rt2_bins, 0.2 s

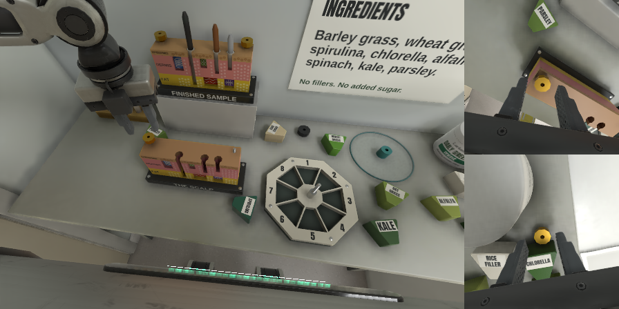R 384 -632 45, 0 0 -100, -5 -100 0, 40. L 369 218 162, 0 0 -100, 27 -96 0, 40. Base. Head 5 57. Camera 110 6 480, 54 5 -84, 9 -100 0

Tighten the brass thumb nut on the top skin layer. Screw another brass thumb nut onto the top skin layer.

0 128 128 126 128 128 128 162 128 128 128 128 128 128 162 128 128 128 128 128
